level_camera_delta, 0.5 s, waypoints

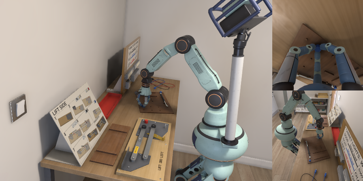R 124 755 1584, 0 100 0, -22 0 97, 15, tips 0 -15 146, 14 8 146, -14 7 146. Base. Camera 784, 3 38 93, 100 -9 0

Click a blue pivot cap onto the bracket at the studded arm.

R500450470500481500485t500507497i492495496m509495496 B500500500
